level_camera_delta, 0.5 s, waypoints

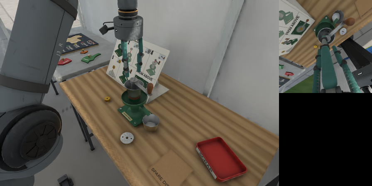R -40 322 555, -1 100 1, 64 1 -77, 53. Base. Camera 573, -1 63 78, 100 1 0

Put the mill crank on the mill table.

R511542493500500499464 B500500500
